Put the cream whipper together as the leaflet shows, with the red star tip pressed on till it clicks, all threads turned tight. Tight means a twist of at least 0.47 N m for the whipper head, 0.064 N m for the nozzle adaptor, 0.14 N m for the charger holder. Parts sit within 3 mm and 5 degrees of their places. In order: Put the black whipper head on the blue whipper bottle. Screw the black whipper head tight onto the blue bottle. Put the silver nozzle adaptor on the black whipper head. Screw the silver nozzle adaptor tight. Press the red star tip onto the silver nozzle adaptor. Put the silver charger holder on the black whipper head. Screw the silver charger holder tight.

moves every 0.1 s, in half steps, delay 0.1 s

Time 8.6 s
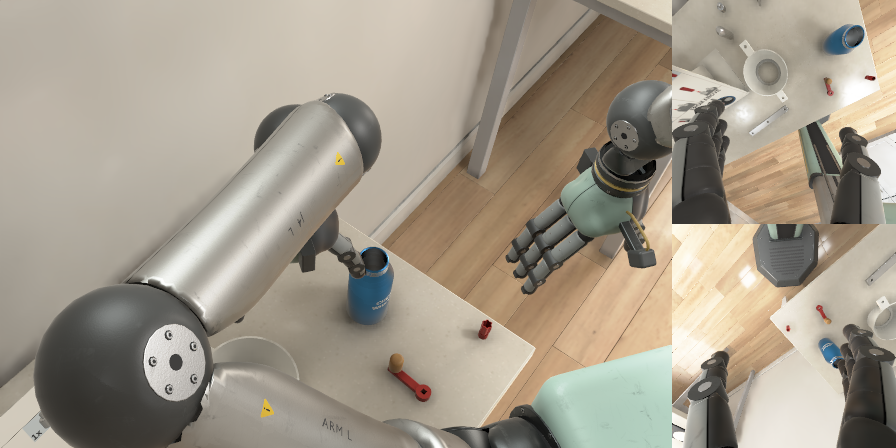C554 R576694380499600500404499471126t500425645i523574647m500574647r477574647e650609392 L491695367500600500596500529126t500576645i523426647m500426647r477426647e469606295

hold
hold
hold
Le508494503
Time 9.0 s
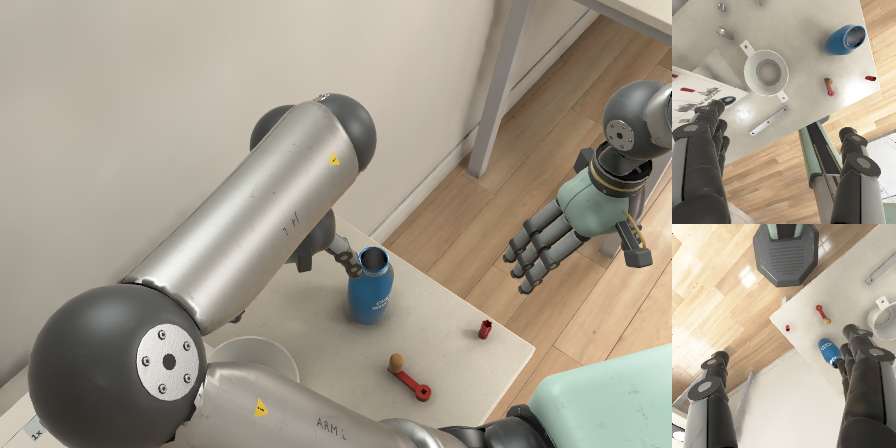C554 R575694380499600500404500471126t500425645i523574647m500574647r477574647e650609392 L490695367500600500596500529126t500576645i523426647m500426647r477426647e469606295

Le518484499
Le527476496
R500502500498502502500t500502500i500498500m500498500r500498500 L502498498500500498500t500497500i500503500m500503500r500503500e523480496
R497506504493504503500t500506500i500494500m500494500r500494500 L506500499501500492500t500494500i500506500m500506500r500506500e503498494
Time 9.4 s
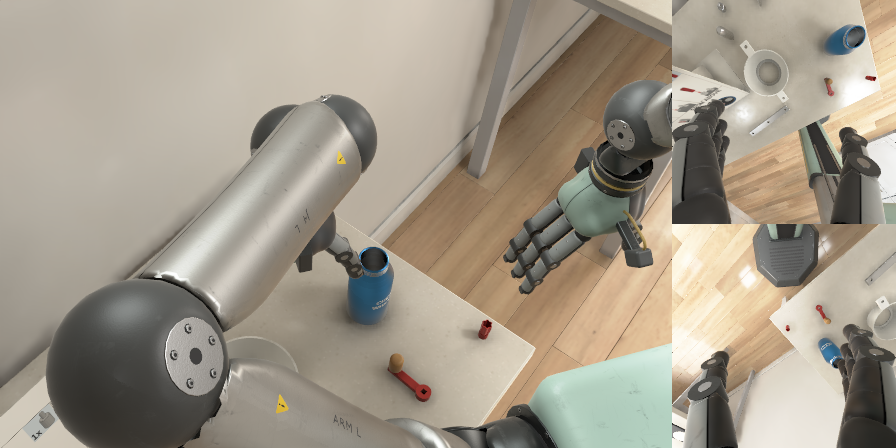C554 R575694380499600500404499472126t500425645i523574647m500574647r477574647e650609392 L490695367500600499596500529126t500576645i523426647m500426647r477426647e472603294

R492516513487508504500t500509500i500491500m500491500r500491500 L508502501503498484500t500491500i500509500m500509500r500509500
R482528525476516508500t500510500i500490500m500490500r500490500 L506506503505496470500t500490500i500510500m500510500r500510500
R471540538465524513500t500510499i500490499m500490499r500490499 L505508507507494459500t500490500i500511500m500511500r500511500
R465554553453530515500t500508500i500496500m500496500r500496500 L501512508511490447500t500492500i500511500m500511500r500511500
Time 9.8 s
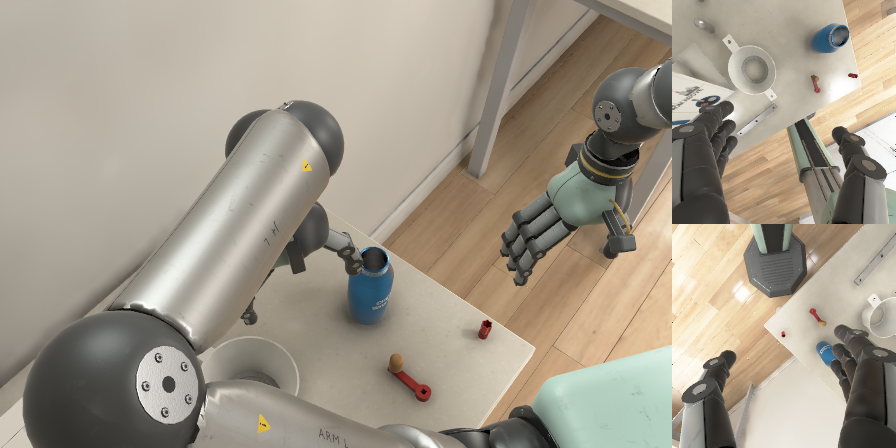C554 R572699384494599487402491481110t500435646i523563647m500563647r477563647e651615397 L492696368517598502594483531110t500565645i523437647m500437647r477437647e469606291

R464564561446532517500t500506500i500496500m500496500r500496500 L496512510514486441500t500494500i500511500m500511500r500511500
R467572565442536519500t500498500i500499500m500499500r500499500 L490514509514484439500t500494500i500511500m500511500r500511500
R470576570440538518500t500506502i500492501m500492501r500492501 L487516506513482445500t500493500i500504500m500504500r500504500
R472578570442536519500t500498499i500499500m500499500r500499500e511616534 L485520508514482454500t500492499i500504500m500504500r500504500
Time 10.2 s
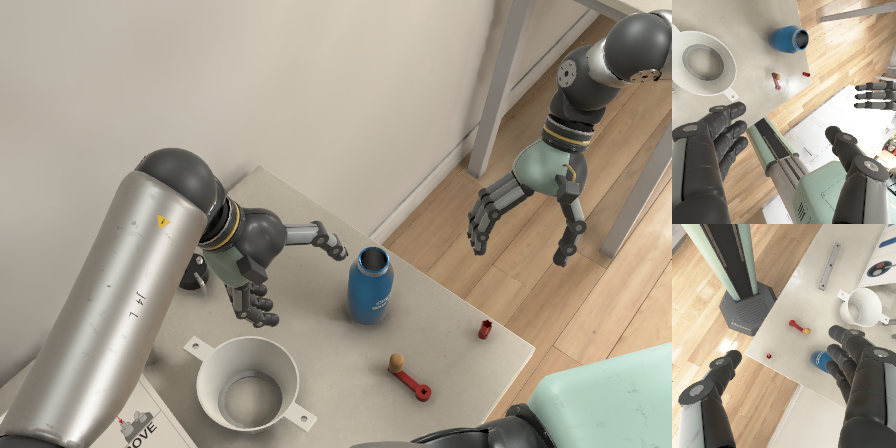C554 R563713397475584452403478513101t500439646i523558647m500558647r477558647e656637410 L491699371556582515574443536089t500558646i523451647m500451647r477451647e452630281

R472584570444536519500t500502499i500499500m500499500r500499500 L488524510512482462500i500500499m500500499r500500499
R469588568446538519500t500506500i500498500m500498500r500498500 L493528515509486469500t500497500i500505500m500505500r500505500e480598487
R464590561448538520500t500499499i500501499m500501499r500501499 L501530520508490477500t500502500i500501500m500501500r500501500e493546493
R463594555450538518500t500502500i500499500m500499500r500499500 L505530521507492485500t500499500e496528499
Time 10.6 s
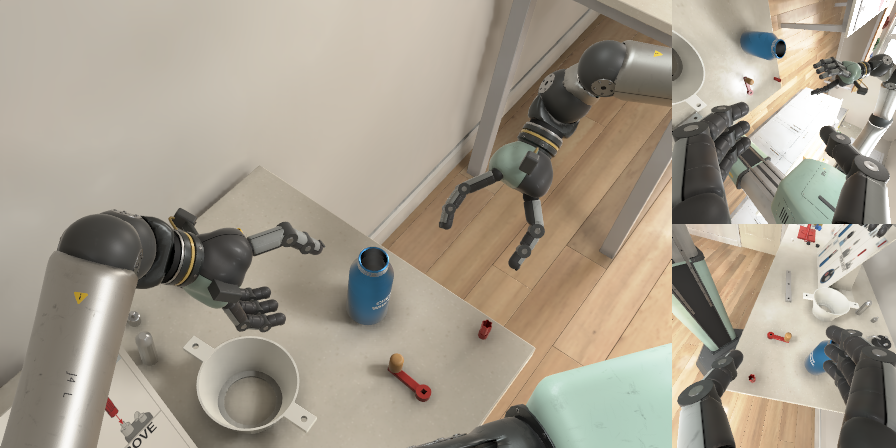C554 R556731413449554433415479548094t500443646i523555647m500555647r477555647e657664416 L489704375573562528550422538081t500552645i523453647m500453647r477453647e444658275

R461592542457536517500t500499500i500501500m500501500r500501500 L510526524508494491500t500495500i500502500m500502500r500502500e492538509
R458588534461534516500i500501500m500501500r500501500 L512524528507496495500t500484499i500507500m500507500r500507500
R458580523467530515500 L509522534508498501500t500497500i500499500m500499500r500499500
R461568514472526512500 L506518537509500510500
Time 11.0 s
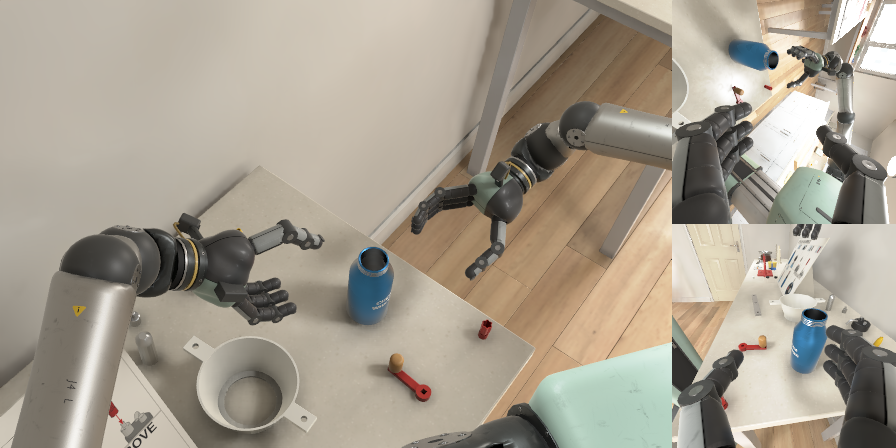C554 R547751422428525436432489573096t500442646i523555647m500555647r477555647e652692414 L490710382576555534544418535070t500545645i523457647m500457647r477457647e443665277

R468556507479522507500 L504514539510500516500t500505500i500496500m500496500r500496500
R477540504485516506500 L497512542511502522500
R488522502489510504500t500500499 L489512543510504528500
R494514499492506501500 L478514549509506534500e501528579
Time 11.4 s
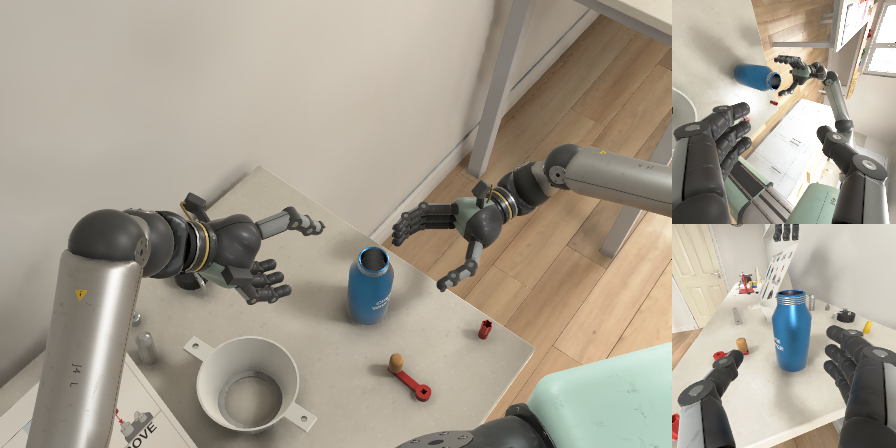C554 R541763424418512444443498582096t500442646i523556647m500556647r477556647e646708409 L489714391569562538555421529077t500548645i523453647m500453647r477453647e442682288

R496504499 L467522553504506535500e501504581
R498502498500502500500 L456532556502504539500e504500586
L450542557496504538500e507486582
L446556554490504537500e507466580
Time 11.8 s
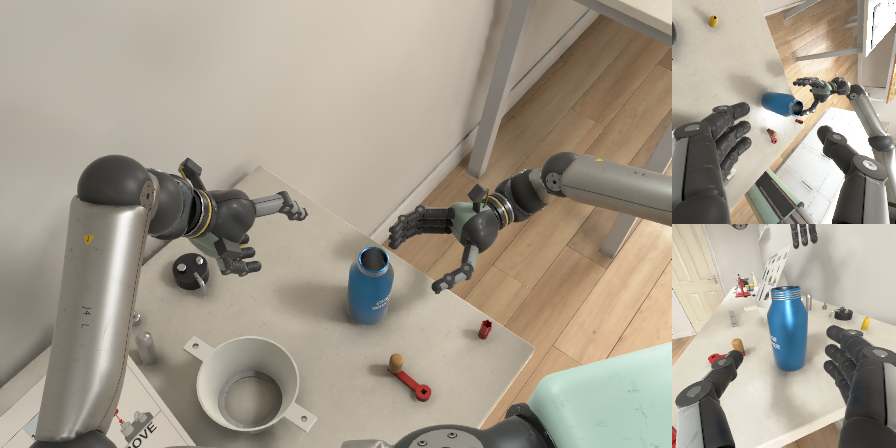C554 R539765424417511445445500583096t500442645i523556647m500556647r477556647e644711408 L481721403552577537575438523078t500549645i523453647m500453647r477453647e442685304

L443568549484504536500e511456583
L444582543478502533500e520464584
L445586536477500531500e526474589
L444590529475498530500e533482595
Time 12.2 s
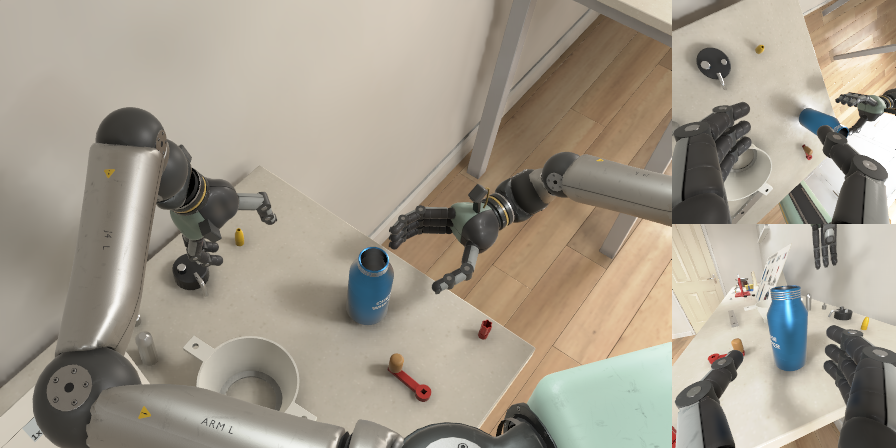C554 R540764424417511445445500583096t500442645i523556647m500556647r477556647e645711407 L468737414533592524588462527078t500549645i523453647m500453647r477453647e444677321

L445586525477496529500e538490589
L450574520479496527500e541496586
L455560515482498525500e544498578
L464546512486498524500
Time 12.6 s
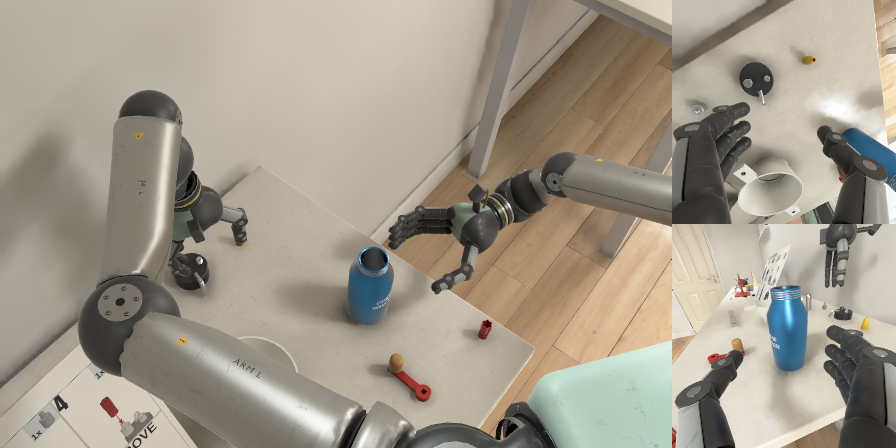C554 R539765424417511445445500583096t500442645i523556647m500556647r477556647e644711407 L455754419513599507593485533078t500549645i523453647m500453647r477453647e452674339

L474532510491498519500
L483520503494498513500e527496533
L490512500497498508500
L496504501499500504500
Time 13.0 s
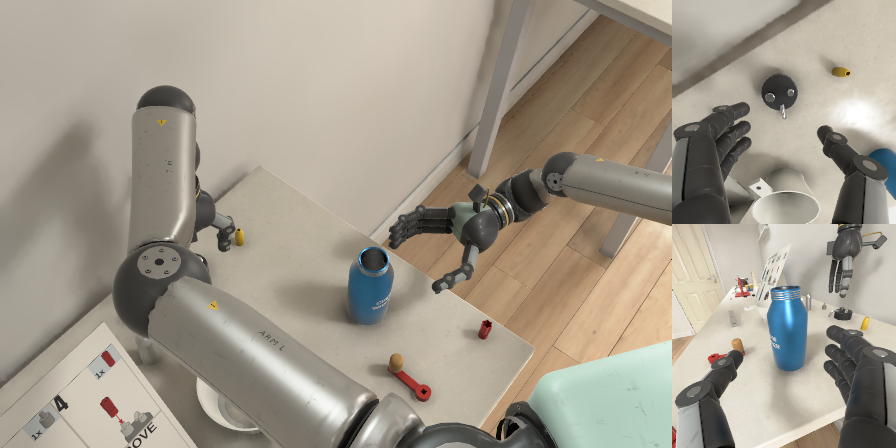C554 R539764424417511445445500583096t500442645i523556647m500556647r477556647e644711407 L449760421501600500594499534078t500549645i523453647m500453647r477453647e459673350

hold
L502500498
hold
hold
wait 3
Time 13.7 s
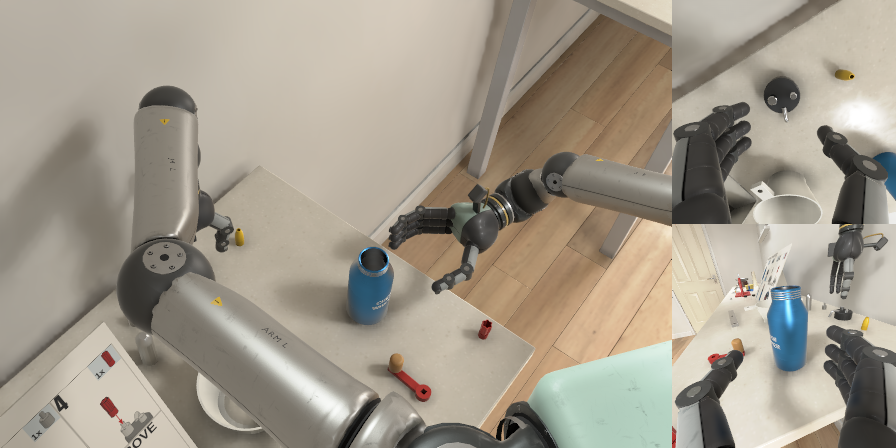C554 R539764424417511445445500583096t500442645i523556647m500556647r477556647e644711407 L448761421500600500594500534078t500549645i523453647m500453647r477453647e459673350

hold
R505496497 L505496495
hold
R505496497
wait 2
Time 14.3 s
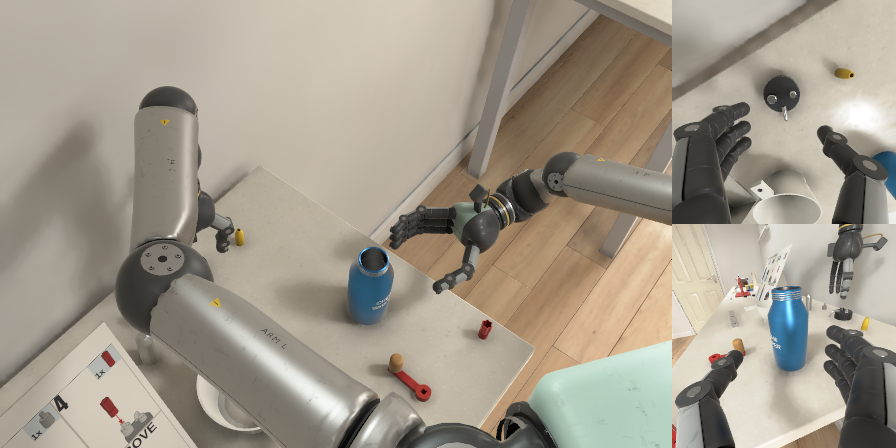C554 R540764424417511445445500583096t500442645i523556647m500556647r477556647e645711407 L448761421500600500594500534078t500549645i523453647m500453647r477453647e459673350

hold
R495504495 L502504500500502500500e510494516
R485512493 L497514506500504500500e519494521
R473522490 L491528515500508500500e530506537
